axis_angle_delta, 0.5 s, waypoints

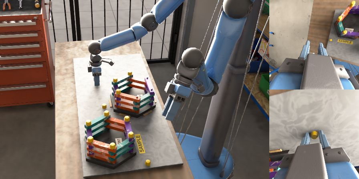R 625 -149 907, 0 0 -100, 0 -100 0, 35. L 425 516 1228, 41 36 -84, 1 -92 -39, 32. Base. Camera 744 1328 2020, -18 -76 -62, -98 19 4

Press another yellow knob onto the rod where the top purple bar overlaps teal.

right position: 0.0 0.0 0.0; gripper: 0.0
left position: 0.0 0.0 0.0
base: 0.0 0.0 0.0
